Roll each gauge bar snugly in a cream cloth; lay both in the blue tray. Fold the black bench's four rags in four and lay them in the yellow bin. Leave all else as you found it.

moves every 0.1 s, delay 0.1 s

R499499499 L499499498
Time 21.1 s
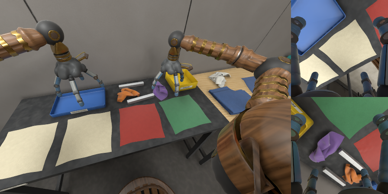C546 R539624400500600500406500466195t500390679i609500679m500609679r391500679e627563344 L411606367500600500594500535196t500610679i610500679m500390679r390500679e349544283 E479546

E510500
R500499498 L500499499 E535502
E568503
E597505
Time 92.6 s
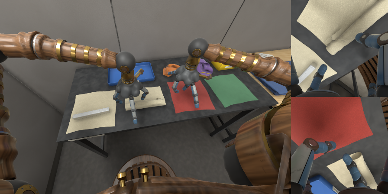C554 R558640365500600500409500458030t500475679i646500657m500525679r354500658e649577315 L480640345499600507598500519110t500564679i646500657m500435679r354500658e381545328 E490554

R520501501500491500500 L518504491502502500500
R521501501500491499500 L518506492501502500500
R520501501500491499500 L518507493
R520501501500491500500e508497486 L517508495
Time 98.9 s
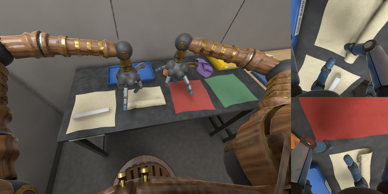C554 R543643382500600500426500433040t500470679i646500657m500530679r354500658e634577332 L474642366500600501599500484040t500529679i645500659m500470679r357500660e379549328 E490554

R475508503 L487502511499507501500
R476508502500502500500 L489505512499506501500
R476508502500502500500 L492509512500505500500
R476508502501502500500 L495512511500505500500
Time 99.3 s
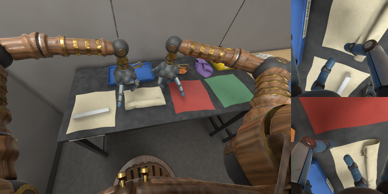C554 R533647384500600499423500436040t500470679i646500657m500530679r354500658e628579338 L470643371500600499597500476040t500529679i645500659m500470679r357500660e378550327 E490554

R475508502501502500500 L497513511501504500500
R478507502500502501500e481503513 L499512509501503500500
R482505502 L499510507500503500500
R485503501501501500500 L499508505
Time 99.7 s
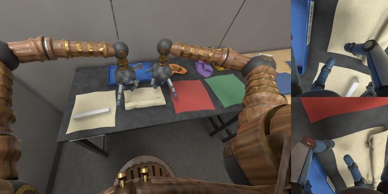C554 R524650385500600499421500438040t500470679i646500657m500530679r354500658e620581343 L469649376500600499595500470040t500529679i645500659m500470679r357500660e380554328 E490554

R489503500 L499505504501501500500
R494501499 L499503502501501500500
R498500499
R499499499
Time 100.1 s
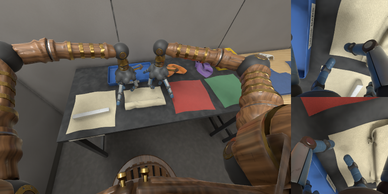C554 R520651385500600500421500439040t500470679i646500657m500530679r354500658e616581346 L469652378499600499595500468040t500529679i645500659m500470679r357500660e381556329 E490554

hold
hold
R500501499 L500501499
R500502499 L500502499
R500504499 L499504499
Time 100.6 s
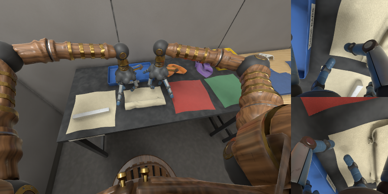C554 R520652386500600500421500439040t500470679i646500657m500530679r354500658e616582346 L469652378499600500595500468040t500529679i645500659m500470679r357500660e381556329 E490554

R500506499 L499505499
R501507499 L499507499
R501507499 L499507499
R501507500 L499507500
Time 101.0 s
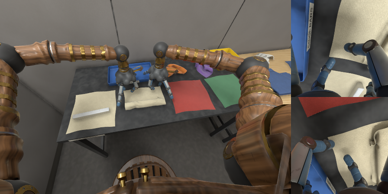C554 R520655386500600500421500439040t500470679i646500657m500530679r354500658e616583346 L469655378499600500595500468040t500529679i645500659m500470679r357500660e381557329 E490554

R500506500 L499507500
R500505499 L498506499
R500504499 L498504499
R500503499 L499503499
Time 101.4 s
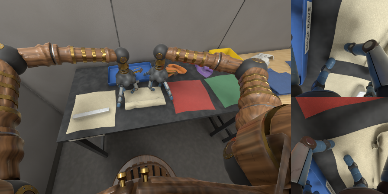C554 R521658386500600500421500439040t500470679i646500657m500530679r354500658e616586345 L468658378499600500595500468040t500529679i645500659m500470679r357500660e381560330 E490554

R500502499 L500502499
hold
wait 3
R500500499 L499500499
R500501499 L499501499
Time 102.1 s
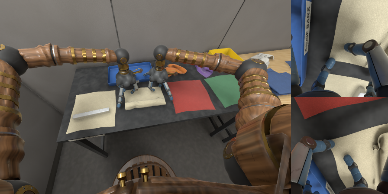C554 R521659386500600500421500439040t500470679i646500657m500530679r354500658e616586345 L468659378499600500595500468040t500529679i645500659m500470679r357500660e381560330 E490554

hold
L500500499
R499500499 L500500499
hold
R500501499 L500501499t500501500
R500501499
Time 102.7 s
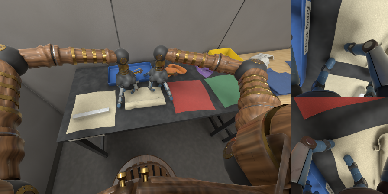C554 R521660386500600500421500439039t500470679i646500657m500529679r354500658e616586345 L468660379500600500595500468039t500529679i645500659m500471679r357500660e381560330 E490554

hold
hold
Rm501501500
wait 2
R499501499t500505500m500495500 L500501498t500495500m500505500r497500497
R498501498t500511500m500489500 L501501498t500490500m500511500
R498501497t500511500m500489500 L501501498t500489500m500511500
R498501497t500502500m500497500 L501501498t500495498i501500499m500506497r497500497
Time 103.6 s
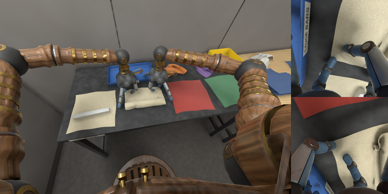C554 R520660386500600500421500439026t500478679i646500657m500524679r354500658e616586345 L469659378500600500595500468027t500523679i645500659m500477679r358500661e381560330 E490554

Rt500509495i498500503m500484492r502500502 L501502498t500485492i498500502m500520489r500500499
R499502499t500518489i495500504m501471482r505500505 L501502499t500476486i494500505m500531480r503500503
R498501498t500524485i492500506m501465476r508500507 L501500499t500477486i491500507m500530480r506500505
R497500497t500515490i492500506m500478484r508500507 L501500498t500484490i491500507m500521485r506500505
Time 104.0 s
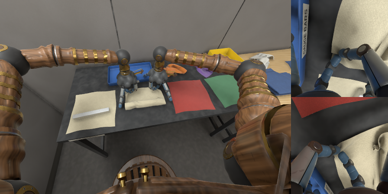C554 R520660385500600500421500439000t500490673i642500660m500508672r358500661e616587345 L470660378500600500595500468000t500511674i640500663m500493672r362500664e382561330 E490554

R497500496i492500506r508500506 L502501497t500485490i494500504r507500505
Ri492500505r508500506 L502501498i497500502m500519486r506500504
R498501498i492500505r507500505 L501501498t500486491m500519487r504500503
R498502498i492500505r506500504 L501502498t500487491m500518487r505500503
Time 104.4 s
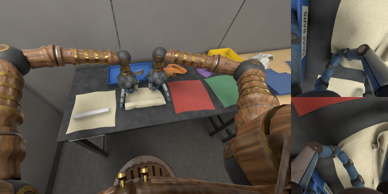C554 R519661385500600500421500439000t500490673i632500668m500508672r367500668e615587345 L471661378500600500595500468000t500511674i628500671m500493672r369500670e382561331 E490554

R498501497i493500504r503500502 L501502498t500487492m500517488
R498501498i493500504r502500501 Lt500488492i501500499r501500501
Ri493500504r503500502 Lm500516489r503500501
Lt500488493r503500501
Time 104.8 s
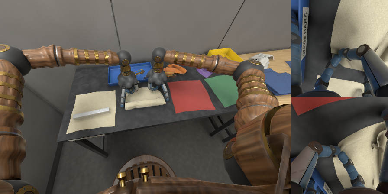C554 R518661385500600500421500439000t500490673i624500672m500508672r371500671e615588346 L471661378500600500595500469000t500511674i627499672m500493672r372500672e383561331 E490554

Ri495500503m500479485r503500502 Lt500489493r502500501
Ri495500503r502500501 Lr505500502
Rt500514491r501500500 Lm500515490
Rr502500501
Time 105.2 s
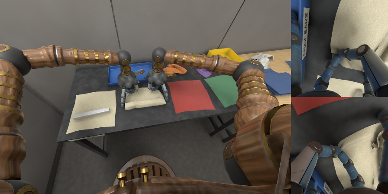C554 R518661385500600501421500439000t500490673i618500676m500508672r372500672e615588346 L471661378500600500595500468000t500511674i626499673m500493672r378500674e382561331 E490554

Rr504500502 Lt500490494r505500502
Rm500479485r506500503 Lm500514491
Rm500480485
Rt500513492m500480486r506500503
Rr507500503
Rr507500504 Lm500513491
Rr507500504 Lm500513492
Rt500512492m500481487r508500504 Lt500491495
Rt500511493m500482488r506500503
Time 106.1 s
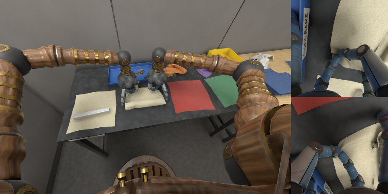C554 R518661385500600501421500439000t500490674i618500676m500509673r377500674e615588346 L471661378500600500595500468000t500510675i626499673m500492673r384500677e382561331 E490554

R500502498
Rm500483488r506500503 Lm500512493
Rt500510494m500483489 Lt500492495
Rm500484489 Lm500511493
Lt500493496m500510494
hold
Rt500509494m501485490
Rt500509495 Lm500509495
Rm501486491 Lt500494496
hold
Rt500508495 Lm500508495
Rm500487492 Lt500494497
Rt500507496
Rm500488493 Lt500493496m500509495
hold
Rt500506496m501489493 Li510500493r492500495
Rt500506497m501489494 Li511500492r491500494
Rm501490494 Li506500496r490500494
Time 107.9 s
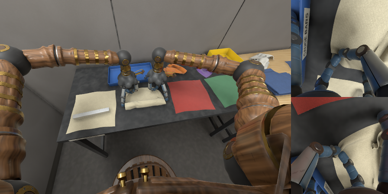C554 R518661385500600501421501439000t500490674i618500676m499509674r378500674e615588346 L471661378500600500595500468000t500510675i628499672m500492673r381500675e382561331 E490554

Rt500505497 Li506500496r489500493
Rm500491495 Lr488500492
Rt500504498m500492495 Li505501496r489500492
Li505501496r491500493
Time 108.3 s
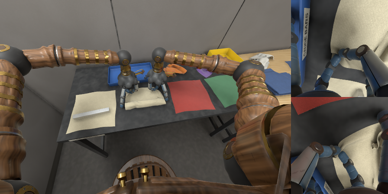C554 R518661385500600501421501439000t500490675i618500676m499509674r378500674e615588346 L471661378500600500595500468000t500510675i634499668m500492673r367500666e383561331 E490554

Rm501493496 Li505500496
hold
Rt500503498 Li505500496
Rt500503499m500494497 Li505500496
Li505500496
Li505500496
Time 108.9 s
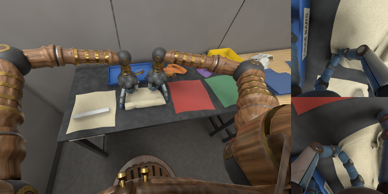C554 R518661385500600501421501439000t500490675i617500676m500509674r378500674e615588346 L471661378500600500595500468000t500510675i636500666m500492673r361500661e383561331 E490554

Li505500496
Rt500502499m501495497 Li505500496
Rt500501500m501496498 Li505500496
Rt500501500i503500498m500499500r497500498 Li505500495
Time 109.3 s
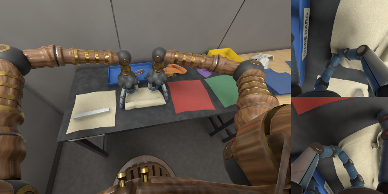C554 R518661385500600501421501439000t500491675i617500677m500510675r378500674e615588346 L471661378500600500595500468000t500510675i641500662m500492673r361500661e383561331 E490554

Rt500500499i512500493m499500500r489500493 Li505500495
Rt500500499i514500492r487500492 Li505500495
Ri514500492r486500491 Li502500497
Rt500500501i510500493r491500493 Li500500499
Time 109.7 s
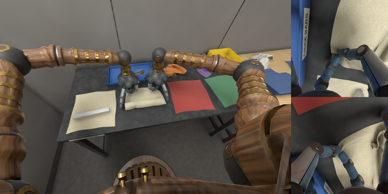C554 R518661385500600501421501439000t500490674i626500671m499510675r370500669e615588346 L471661378500600500595500468000t500510675i647500656m500492673r361500661e383561331 E490554

Ri508500494r494500495 Li498500501
Ri506500495r498500497 Li496500503
Rm500499500r499500499 Li496500503
Li496500503
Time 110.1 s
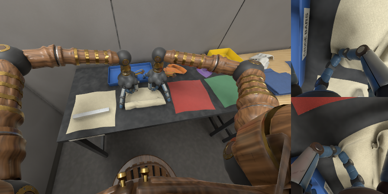C554 R518661385500600501421501439000t500491675i638500663m499510675r361500662e615587346 L471661378500600500595500468000t500510675i644500658m500492673r361500661e383561331 E490554

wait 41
Lt500487495m500513491
Lt500486494
Lt500485493
Lt500484491m500513491
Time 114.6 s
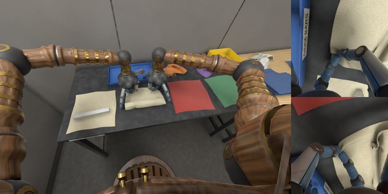C554 R518661385500600501421501439000t500491675i639500662m499510675r360500662e615587346 L471660378500600500595500468000t500508676i641500660m500490674r361500661e383561331 E490554

Lt500482490
Lt500482489m500513492
Lt500480486m500513491
Lt500478484m500513492
Lt500483488
Lt500487491m500512493
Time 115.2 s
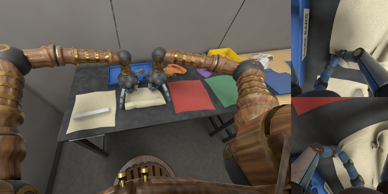C554 R518661385500600501421501439000t500491675i639500662m499510675r360500662e615588346 L471660378500600500595500468000t500505676i641500660m500487674r361500661e383561331 E490554

Lt500488491
hold
hold
Lt500488492
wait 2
Rt500508499m501489494
Rt500515493m501487491
Rt500516491m501487491
Rt500519488m501487491
hold
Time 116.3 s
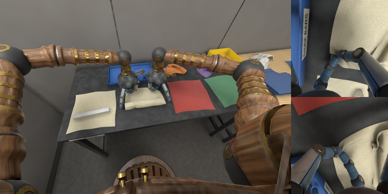C554 R518660385500600501421501439000t500494675i639500662m499513676r360500662e615587346 L471660378500600500595500468000t500505675i641500660m500487674r361500661e383561331 E490554

Rt500514491m501486492
Rt500512491
hold
Rt500512492
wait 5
R499501498 L499501499
R499499498 L499499499
R499496498i500500499 L499495498
R499492498r500500499 L499492497
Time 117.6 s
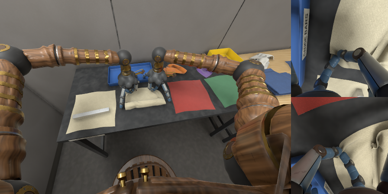C554 R518660384500600500421500439000t500495675i639500662m499514676r360500662e615587346 L471660378500600500595500468000t500505676i641500660m500487674r361500661e383561331 E490554

R500489497 L500489497
R500489497500501500500i501500499 L500489497
R500489497r499500499 L500490496500499500500
R501489496500501500500 L500490495
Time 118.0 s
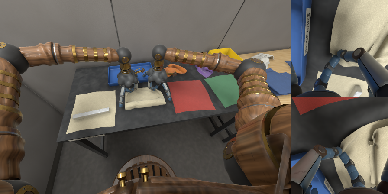C554 R518656384500600500421500439000t500495675i639500661m500514676r361500661e616586346 L472656377500600500595500468000t500505676i641500660m500487674r361500661e382558330 E490554

R501490494500502500500 L500491493500498500500
R501491493499503500500 L500492492500496500500
R501492493499504500500 L500492492500496500500
R502492493500504500500 L500492492499497500500
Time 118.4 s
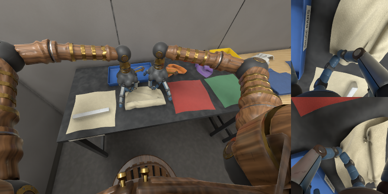C554 R519652381500600500419500442000t500495675i640500661m500514676r360500661e617584345 L472652374500600500596500472000t500505676i641500660m500487674r361500661e381556330 E490554

R501493493500503500500 L500493493499497500500
R501494494500503500500 L500494494500497500500
R500496495 L500496495
R500497496499501500500 L500497496500499500500
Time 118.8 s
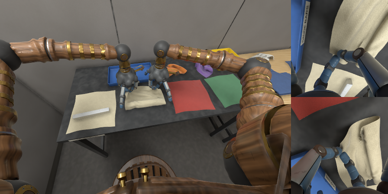C554 R520649379500600500416500446000t500495675i640500661m500514676r360500661e618584344 L472649372500600499597500477000t500505676i641500660m500487674r361500661e380554329 E490554

hold
hold
hold
R499499499
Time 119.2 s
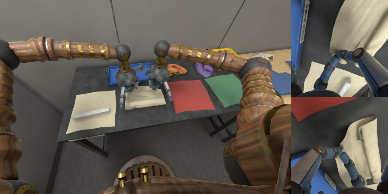C554 R520649378500600499415499447000t500495675i640500661m500514676r360500661e618583344 L472649371499600499597500478000t500505676i641500660m500487674r361500661e380553329 E490554

hold
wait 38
R500498497501501500500 L499498497
R500497495 L500497495500499500500
R501495493500501500500e501496500 L500495493500498500500
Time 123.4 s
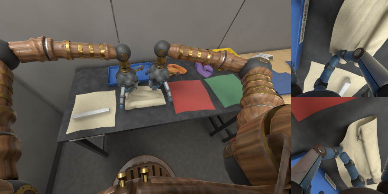C554 R520648378500600500415499448000t500495675i640500661m500514676r360500661e618583344 L472649370499600499598500478000t500505676i641500660m500487674r361500661e380553329 E490554

R502494491500502500500 L500494491500498500500
R502493490500503500500 L501494490500498499500
R501493490500503500500 L501494489500497500500
R501493490500503500500 L500493490500497500500
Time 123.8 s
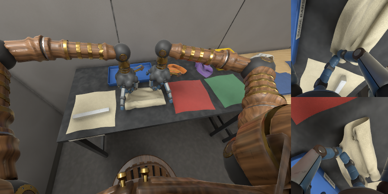C554 R521646374499600500413499451000t500495675i640500661m500514676r360500661e620582343 L472646367500600499598500481000t500505676i641500660m500487674r361500661e379552328 E490554

R502494489499503499500 L501493489500498500500
R502495489499503499500 L501494489500497500500
R501495489500504500500 L501496488500496500500
R501496488500505500500 L501497488500495500500
